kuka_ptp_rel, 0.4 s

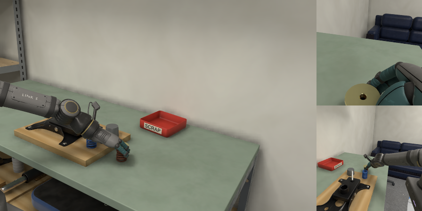R joints 105 -62 101 121 22 26 115, 498 -80 37, 62 -16 -77, -25 -97 0, 32, tips 12 13 104, 18 57 106, 3 58 106. Torso joints 494. Base. Camera -194 -507 493, 86 38 -34, 43 -90 7

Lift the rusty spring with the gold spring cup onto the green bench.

PTP_REL {A1 -2.42, A2 0.30, A3 -1.01, A4 2.11, A5 -0.02, A6 0.02, A7 0.19}
GRIP(56.6)
SET_thumb({thumb_x 0.7, thumb_y -12.3, thumb_z 0.1})
SET_index({index_x 0.1, index_y 17.3, index_z 0.2})
SET_middle({middle_x -0.1, middle_y 16.5, middle_z 0.2})
